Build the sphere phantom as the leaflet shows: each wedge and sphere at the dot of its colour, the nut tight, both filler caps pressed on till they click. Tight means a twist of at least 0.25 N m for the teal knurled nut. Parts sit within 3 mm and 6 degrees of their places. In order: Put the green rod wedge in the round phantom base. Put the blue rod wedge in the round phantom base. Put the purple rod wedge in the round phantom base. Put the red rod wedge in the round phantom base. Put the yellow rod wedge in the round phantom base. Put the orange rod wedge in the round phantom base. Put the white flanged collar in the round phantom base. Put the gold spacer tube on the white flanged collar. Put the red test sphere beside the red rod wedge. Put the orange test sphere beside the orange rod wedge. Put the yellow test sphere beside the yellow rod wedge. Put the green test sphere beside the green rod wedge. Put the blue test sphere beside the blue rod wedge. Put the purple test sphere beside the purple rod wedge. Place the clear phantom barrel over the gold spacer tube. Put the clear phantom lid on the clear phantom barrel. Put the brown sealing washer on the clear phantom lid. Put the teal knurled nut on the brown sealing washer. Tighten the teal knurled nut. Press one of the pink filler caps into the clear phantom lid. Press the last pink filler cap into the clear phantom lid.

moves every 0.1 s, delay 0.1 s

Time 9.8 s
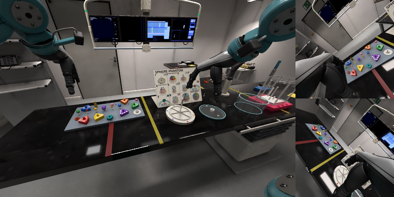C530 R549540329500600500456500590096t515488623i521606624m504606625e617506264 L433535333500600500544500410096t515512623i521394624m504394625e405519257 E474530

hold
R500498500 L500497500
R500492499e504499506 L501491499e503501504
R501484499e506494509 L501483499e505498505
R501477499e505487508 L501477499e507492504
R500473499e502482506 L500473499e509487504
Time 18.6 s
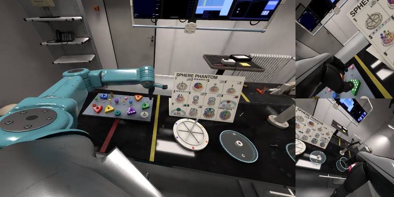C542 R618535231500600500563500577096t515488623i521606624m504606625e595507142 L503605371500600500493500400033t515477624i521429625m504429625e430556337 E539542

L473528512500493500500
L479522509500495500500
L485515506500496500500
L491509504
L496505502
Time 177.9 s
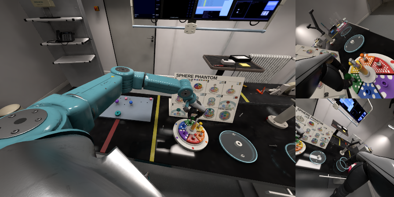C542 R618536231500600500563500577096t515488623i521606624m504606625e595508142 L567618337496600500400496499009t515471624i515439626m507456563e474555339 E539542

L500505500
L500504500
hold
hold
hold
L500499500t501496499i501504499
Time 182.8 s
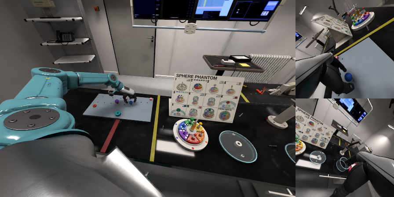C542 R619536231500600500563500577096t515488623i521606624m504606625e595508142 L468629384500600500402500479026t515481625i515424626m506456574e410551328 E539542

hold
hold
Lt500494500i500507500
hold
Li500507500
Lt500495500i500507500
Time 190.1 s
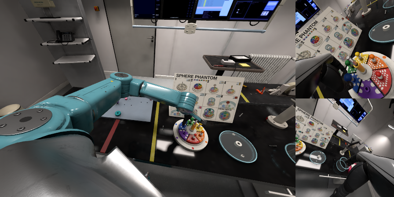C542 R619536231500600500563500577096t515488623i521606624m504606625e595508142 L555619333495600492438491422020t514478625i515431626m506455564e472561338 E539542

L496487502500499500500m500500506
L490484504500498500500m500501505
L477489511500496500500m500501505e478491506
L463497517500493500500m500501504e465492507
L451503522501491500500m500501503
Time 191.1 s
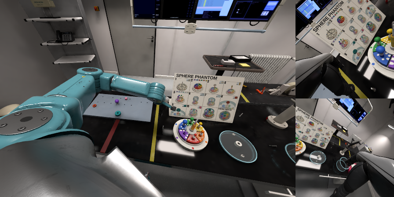C542 R619536231500600500563500577096t515488623i521606624m504606625e595508142 L520615348498600494456494411030t515484624i515423625m506457574e440556340 E539542

L445504525501491500500e454486485
L445503525501491500500
L445503525501490500500
L444504525501490500500
L445504525501490500500
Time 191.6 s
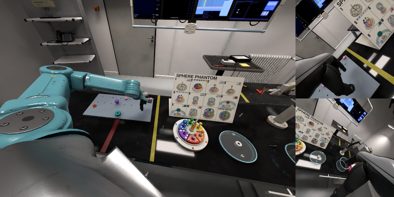C542 R619536231500600500563500577096t515488623i521606624m504606625e595508142 L491617362500600495472495404030t515484624i515423625m506457574e416550331 E539542

L445503525501491500500
L445503525502491501500
L444503525502490501500
L445503524501490500500
L447503523501491500500
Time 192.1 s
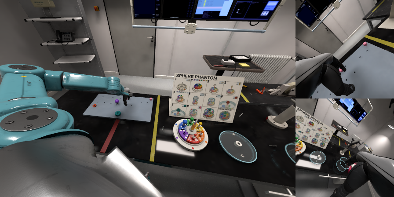C542 R619536231500600500563500577096t515488623i521606624m504606625e595508142 L462619375500600498489498401030t515484624i515423625m506457574e400544320 E539542

L452503522501492500500
L459503519501493500500
L467502515501494501500
L473501512501495501500
L482501508501497500500
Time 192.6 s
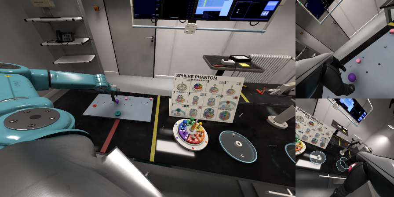C542 R619536231500600500563500577096t515488623i521606624m504606625e595508142 L440620385500600499502499400030t515484624i515423625m506457574e395540313 E539542

L489501505501498500500
L495500502
L498500501
hold
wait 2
L504504501
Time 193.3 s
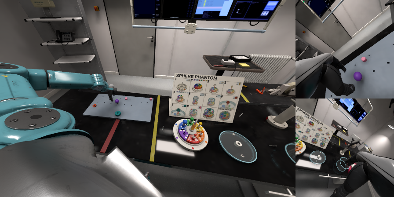C542 R619536231500600500563500577096t515488623i521606624m504606625e595508142 L436620387500600500505500400030t515484624i515423625m506457574e394540313 E539542

L508509501
L510515502
L510518502
L507517501
L503514500
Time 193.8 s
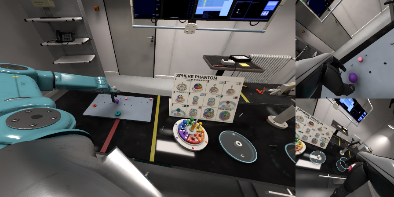C542 R619536231500600500563500577096t515488623i521606624m504606625e595508142 L440626388500600500505500400030t515484624i515423625m506457574e397542316 E539542

L501510500
L500507500
hold
L500501500
hold
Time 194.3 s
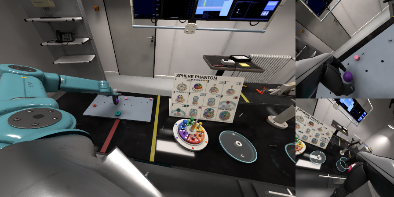C542 R619536231500600500563500577096t515488623i521606624m504606625e595508142 L440630388500600500505500400030t515484624i515423625m506457574e399544318 E539542

hold
Lt500495500i500505500
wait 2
Lt500496500i500504500
Li500504500
Lt500497500i500504500
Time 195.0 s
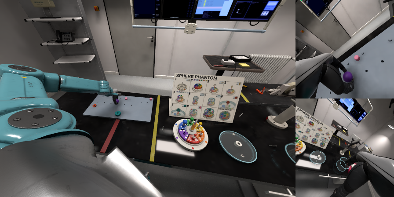C542 R619536231500600500563500577096t515488623i521606624m504606625e595508142 L440630388500600500505500400022t515479624i515428625m506457574e399544318 E539542

Lt500497500i500504500
Lt500497500i500504500
Lt500497500i500504500
Lt500501500i500501500
Lt500497500i500504499m500500499
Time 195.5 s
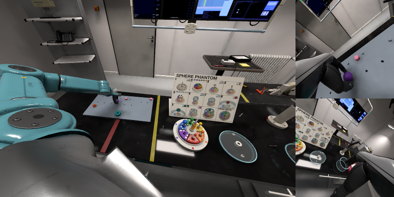C542 R619536231500600500563500577096t515488623i521606624m504606625e595508142 L440630388500600500505500400016t516476624i515432626m506457574e399544318 E539542

Lt500493499i501507498m500500497
hold
Lt500492498i501507498m500500497
Lm500500497
Lm500500497
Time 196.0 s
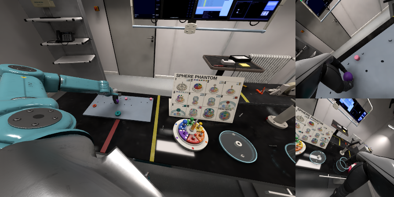C542 R619536231500600500563500577096t515488623i521606624m504606625e595508142 L440630388500600500505500400015t515475624i516434625m506456571e399544318 E539542

Lm500500497
hold
L500496500t501493499m500500497
L501491500
L503486499m500500497
L507484496
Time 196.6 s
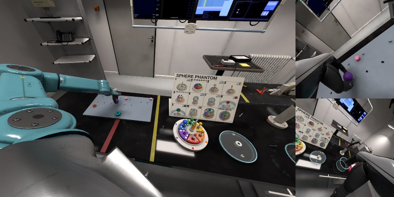C542 R619536231500600500563500577096t515488623i521606624m504606625e595508142 L441629388500600500505500400015t515475624i516434625m506456566e398543317 E539542

L519484489499498500500
L532486481499497500500m500499498
L544487474499496500500
L551488470499496500500
L554488469499495500500
